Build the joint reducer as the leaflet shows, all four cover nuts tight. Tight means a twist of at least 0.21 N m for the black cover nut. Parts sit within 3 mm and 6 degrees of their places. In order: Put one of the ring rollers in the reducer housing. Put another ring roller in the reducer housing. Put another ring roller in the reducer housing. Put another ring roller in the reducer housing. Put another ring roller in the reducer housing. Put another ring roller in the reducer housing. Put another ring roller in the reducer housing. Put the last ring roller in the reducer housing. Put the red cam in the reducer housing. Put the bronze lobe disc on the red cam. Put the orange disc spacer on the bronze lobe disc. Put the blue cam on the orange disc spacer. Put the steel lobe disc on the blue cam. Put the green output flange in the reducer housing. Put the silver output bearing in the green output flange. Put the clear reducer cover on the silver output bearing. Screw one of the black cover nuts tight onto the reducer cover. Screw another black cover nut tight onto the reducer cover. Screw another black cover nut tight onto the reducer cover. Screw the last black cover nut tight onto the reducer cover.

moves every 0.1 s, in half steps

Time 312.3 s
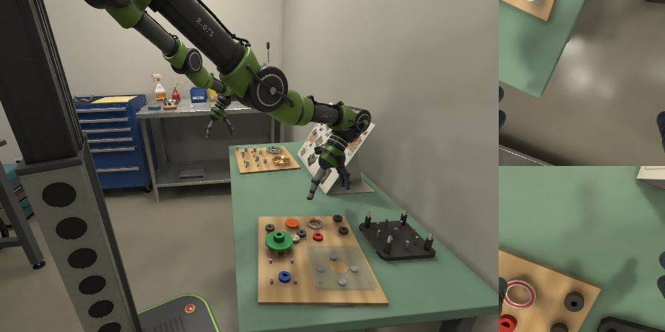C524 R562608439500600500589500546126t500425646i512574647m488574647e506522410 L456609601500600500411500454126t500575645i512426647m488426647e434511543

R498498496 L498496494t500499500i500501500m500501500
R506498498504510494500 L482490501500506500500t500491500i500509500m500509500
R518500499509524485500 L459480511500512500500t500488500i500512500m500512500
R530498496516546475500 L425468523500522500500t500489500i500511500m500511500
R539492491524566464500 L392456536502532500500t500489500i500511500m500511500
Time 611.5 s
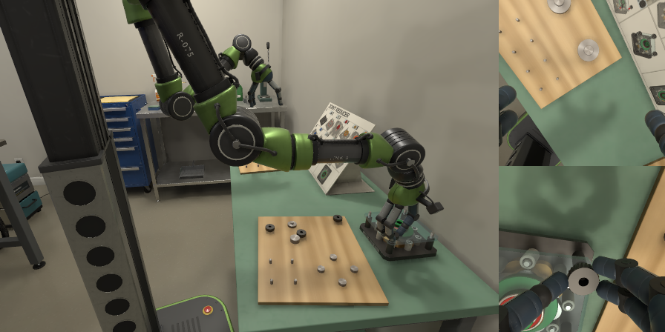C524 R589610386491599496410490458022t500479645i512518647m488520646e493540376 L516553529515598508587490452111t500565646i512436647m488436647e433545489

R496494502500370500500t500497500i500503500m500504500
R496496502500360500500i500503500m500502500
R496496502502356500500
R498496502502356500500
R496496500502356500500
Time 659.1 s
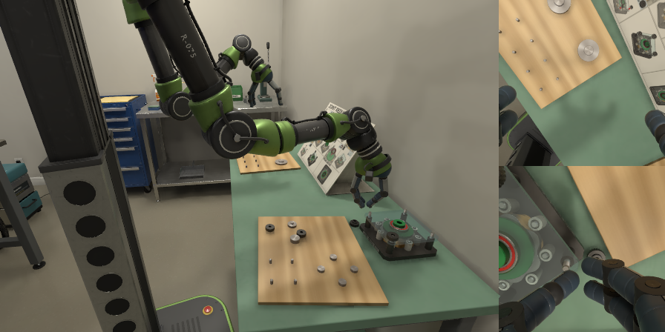C524 R582605415499600500408499540011t500485648i512513649m488512649e487541387 L516553529515598508587490452111t500565646i512436647m488436647e433545489

Rt500449503i500555502m500547504
Rt500450497i500548497m500548499
Ri500535494m500540494
Rt500481495i500520495m500525494
Rt500491497i500511497
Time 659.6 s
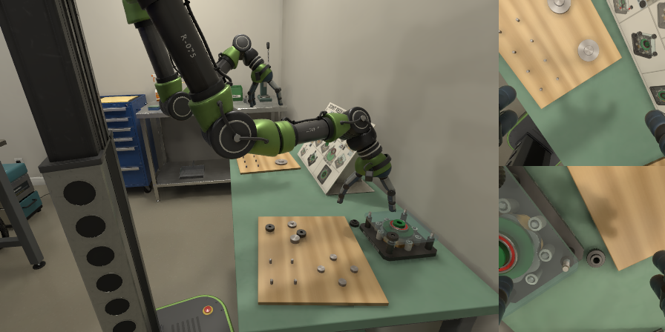C524 R582605415499600500409499540125t500428646i512571648m488570648e487541387 L516553529515598508587490452111t500565646i512436647m488436647e433545489

Rm500506498
R498498500500506500500t500505499i500495499m500496499
R498496500500520500500t500512500i500489500m500489500
R496494504500542500500t500512500i500489500
R495492508500566500500t500511500i500489500m500490500
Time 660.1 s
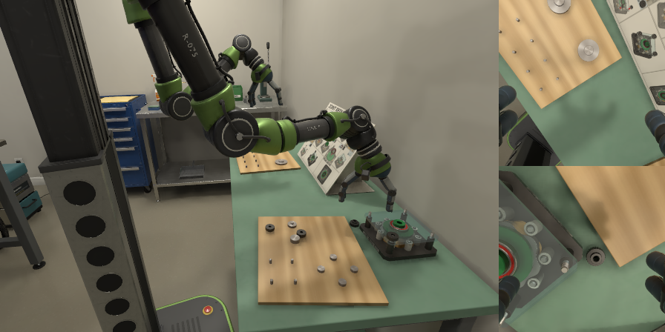C524 R582605415499600501415498553107t500438646i512562647m488562647e489541388 L516553529515598508587490452111t500565646i512436647m488436647e433545489

R495492510498584498500t500511500i500489500m500490500
R493492511498594498500t500511500i500489500m500490499
R493490511498596498500t500511500i500489500m500490500
R493490511498598500500t500511496i500489497m500490499
R493490511498598500500t500511492i500489493m500489495
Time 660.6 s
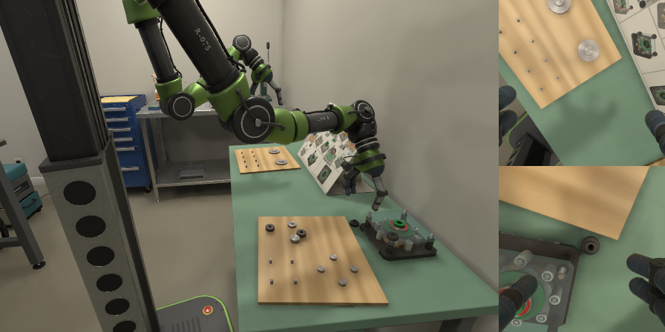C524 R581603418500600501468499595073t500455644i512544645m488547646e497536394 L516553529515598508587490452111t500565646i512436647m488436647e433545489

R491490511498598500500t500513486i500488487m500489491
R491490511498594500500t500512487i500488486m500487485
R493492509500578500500t500512491i500489490m500488488
R494492504500558502500t500510497i500490496m500489493
R496496500500532502500t500501499i500499499m500500499
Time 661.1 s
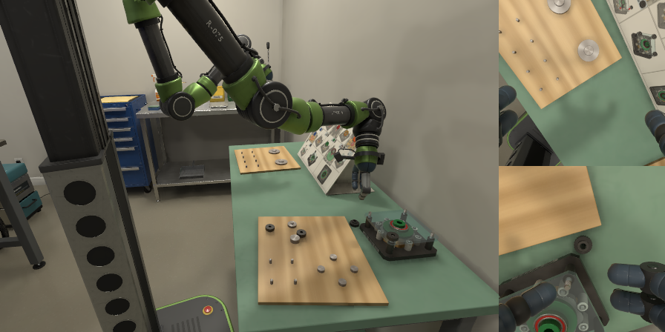C524 R579602420500600500525500597037t500473630i512526631m488528631e507529399 L516553529515598508587490452111t500565646i512436647m488436647e433545489

Rt500504498i500497499m500497498
R498498498500504500500t500503500i500497500m500496500
Rt500504499i500497500m500496499
Rt500506498i500496499m500495499
Rt500500501i500499500m500499500
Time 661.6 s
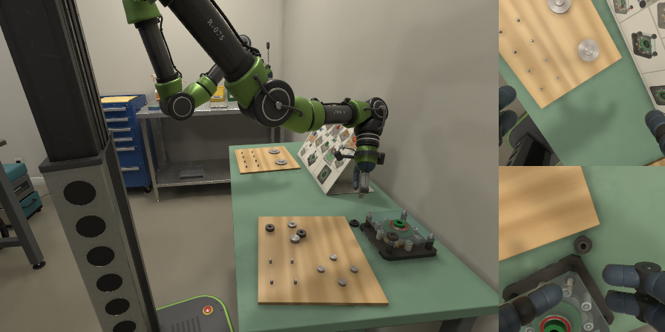C524 R579602420500600500528500596028t500478628i512523630m488524630e508528399 L516553529515598508587490452111t500565646i512436647m488436647e433545489

Rt500499501m500499500
R498500498 L498500498
R498512498e504510502 L498512498e502512502
R498528498e504528502 L498530498e502530502
R498548498e506542502 L498548498e502546500
R498558500e506548504 L498558498e500552500
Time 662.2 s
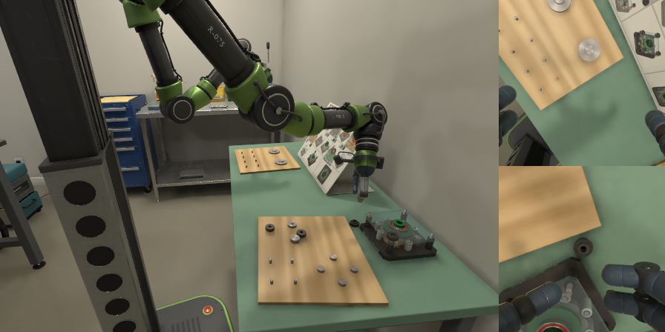C524 R579606420500600500528500596030t500476629i512523630m488524630e508532399 L516558529515598508587490452111t500565646i512436647m488436647e433549488

R498560500e506548504 L498560498e500554500
R498552500e504550502 L498552498e502554502
R498536498e502548500 L498536498e506546506
hold
hold
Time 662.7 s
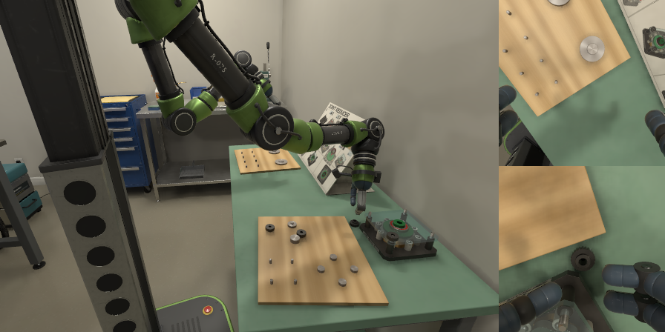C524 R579616420500600500528500596030t500476629i512523630m488524630e508542399 L516568529515598508587490452111t500565646i512436647m488436647e433560488

hold
hold
R496510498
R494522500
R494536500
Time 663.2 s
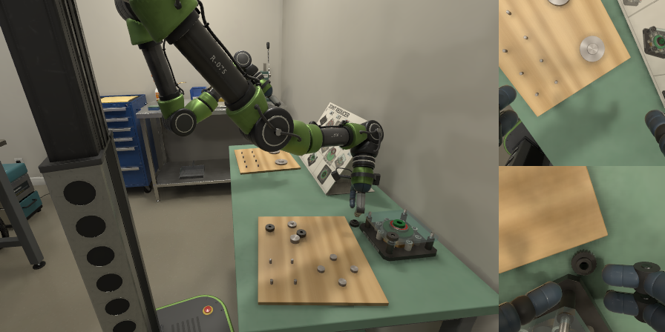C524 R579618420500600500528500596030t500476629i512523630m488524630e508542399 L516568529515598508587490452111t500565646i512436647m488436647e433560488

R496544500
R498548498
R498546498
R498536498
R498522498
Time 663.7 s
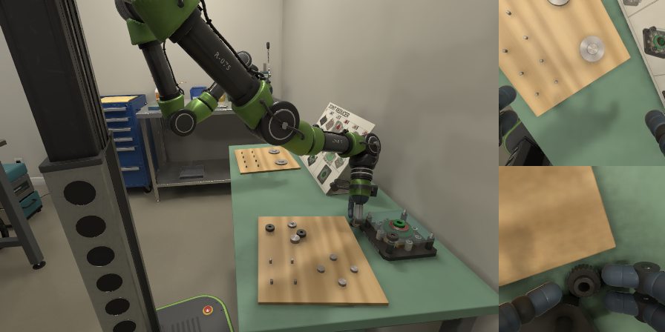C524 R579628420500600500528500596030t500476629i512523630m488524630e512539401 L516568529515598508587490452111t500565646i512436647m488436647e433560488

hold
R498502498
hold
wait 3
R500500498
R500502498
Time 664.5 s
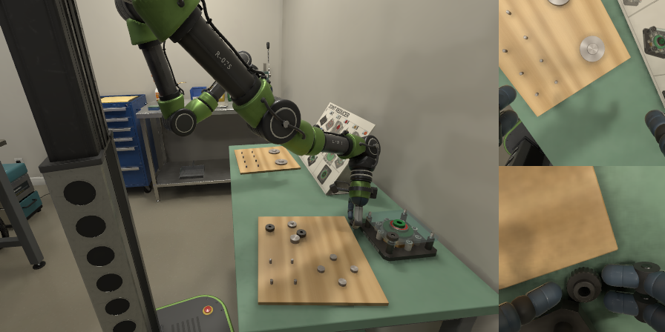C524 R579629420500600500528500596030t500476629i512523630m488524630e513539402 L516568529515598508587490452111t500565646i512436647m488436647e433560488

R500502498
R498504498
R498504498
R496504498
R498504498
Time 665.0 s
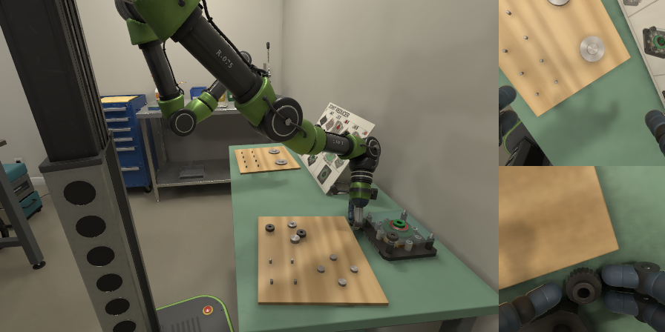C524 R579630420500600500528500596030t500476629i512523630m488524630e514538402 L516568529516598508587490452111t500565646i512436647m488436647e433560488

R496506498
R498498498t500499501
hold
hold
hold
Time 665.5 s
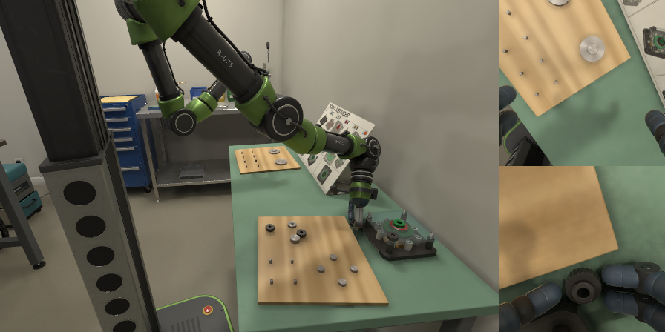C524 R579630420500600500528500596030t500476629i512523630m488524630e514537402 L516568529515598508587490452111t500565646i512436647m488436647e433560488

Rt500499501
hold
R496498498t500505500i500495500m500496500
hold
Rt500505500m500496501
Rt500505500i500495500m500496500
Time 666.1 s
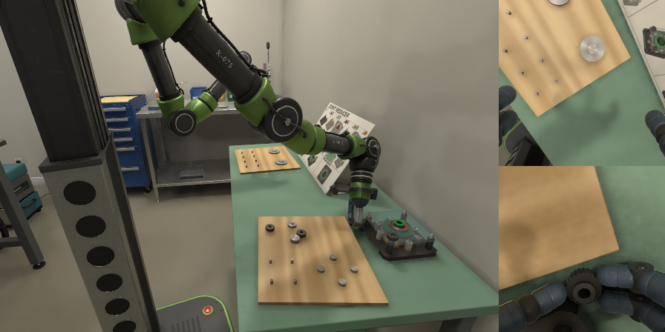C524 R579629420500600500528500596022t500480630i512520631m488520631e513538402 L516568529515598508587490452111t500565646i512436647m488436647e433560488

R498500498t500499500i500501500m500495500
Rt500499500i500501500m500495500
Rt500503498i500498499m500499499
Rt500506498i500496499m500499499
hold
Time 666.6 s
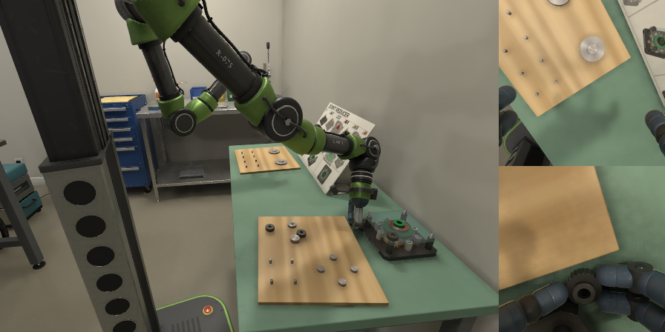C524 R579630420500600500528500596020t500481629i512519631m488518631e514538402 L516568529515598508587490452111t500565646i512436647m488436647e433560488

Rm500498499
Rm500497499
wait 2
R498496498
R498492498
R498486498
R498480498
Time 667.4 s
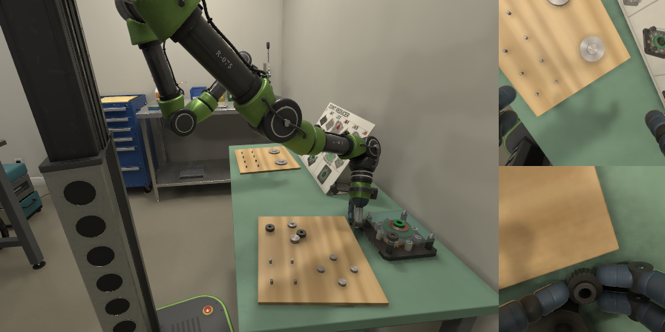C524 R579629420500600500528500596020t500482629i512520631m488519631e513538402 L516568529515598508587490452111t500565646i512436647m488436647e433560488

R498476498
R498470498
R498464498
R498456498
R498452500
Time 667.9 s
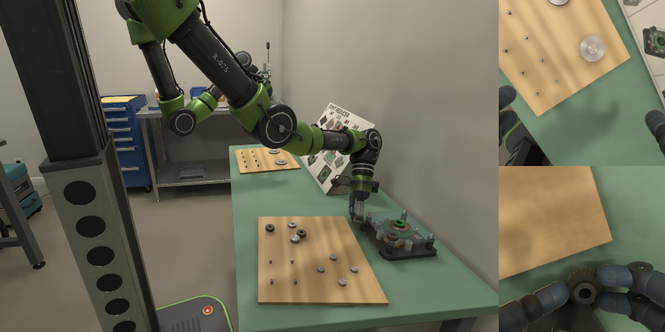C524 R579623420500600500528500596020t500482629i512520631m488519631e510541400 L516568529515598508587490452111t500565646i512436647m488436647e433560488

R498454498
R498462498
R498470498
Rt500503499i500496498m500497498
hold
